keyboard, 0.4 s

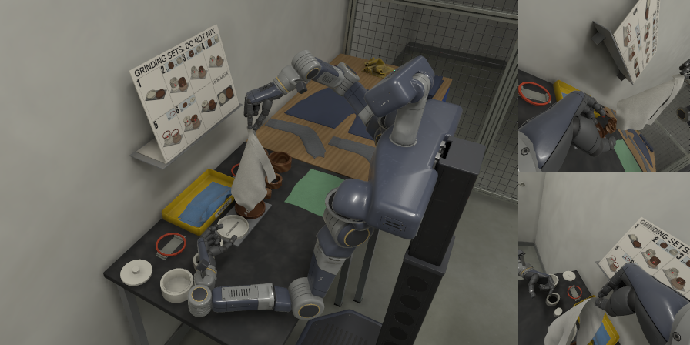R -15 707 1106, -24 96 -17, -96 -26 -11, 0, tips 15 38 125, 17 53 126, 7 45 63, -10 43 56, -22 41 51. L -95 989 929, 69 -2 73, 73 10 -68, 28, tips 15 -17 124, 15 -77 126, 7 -44 74, -10 -40 66, -22 -39 59. Base. Camera 1170, 0 63 78, 100 -1 0

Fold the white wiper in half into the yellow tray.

R> d9 r18 s13 q7 L> d13 w3 i4 e3 l6 x1
